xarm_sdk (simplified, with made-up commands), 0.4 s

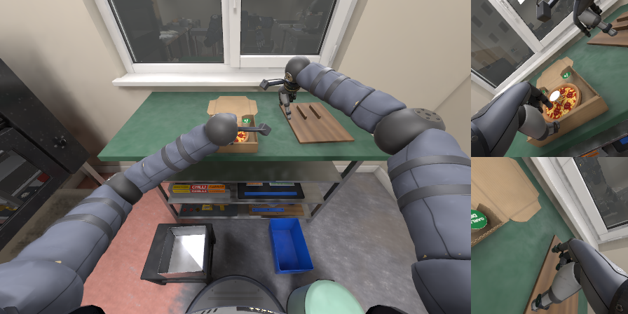R 758 -217 92, 1 -25 -97, 100 6 0, 72, tips 15 -12 123, 15 106 124, 6 44 74, -10 40 66, -22 39 60. L 582 16 82, 33 0 -94, -94 0 -33, 17, tips 15 -25 125, 15 -69 125, 6 -44 74, -10 -40 66, -22 -39 60. Base. Head 0 46. Camera 131 0 440, 70 0 -72, 0 -100 0
right.set_servo_cartesian([757.8, -216.9, 91.8, -180.0, 14.7, 93.2])
right.set_gripper_position(634)
right.move_thumb(14.7, -11.8, 122.8)
right.move_index(15.0, 105.8, 123.6)
right.move_middle(6.4, 43.8, 74.4)
right.move_ring(-10.1, 40.4, 65.8)
right.move_little(-21.6, 39.1, 59.8)
left.set_servo_cartesian([581.9, 15.8, 82.3, -160.5, 0.0, -89.8])
left.set_gripper_position(148)
left.move_thumb(15.1, -24.8, 124.5)
left.move_index(15.3, -69.4, 125.0)
left.move_middle(6.5, -43.5, 74.4)
left.move_ring(-9.8, -40.1, 66.0)
left.move_little(-21.5, -39.1, 59.6)
base.move(0.0, 0.0, 0.0)
head.move(0.0, 45.8)

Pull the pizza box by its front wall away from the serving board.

right.set_servo_cartesian([758.1, -216.9, 91.5, -180.0, 14.7, 93.3])
right.set_gripper_position(639)
right.move_thumb(14.1, -11.7, 122.9)
right.move_index(15.1, 106.3, 122.9)
right.move_middle(6.4, 43.9, 74.5)
right.move_ring(-10.1, 40.3, 65.4)
right.move_little(-21.0, 38.9, 59.5)
left.set_servo_cartesian([582.1, 16.7, 49.2, -163.5, 0.1, -89.8])
left.set_gripper_position(111)
left.move_thumb(15.2, -25.4, 124.3)
left.move_index(15.2, -67.9, 125.6)
left.move_middle(6.3, -43.5, 74.2)
left.move_ring(-9.8, -40.2, 66.0)
left.move_little(-21.5, -39.1, 60.0)
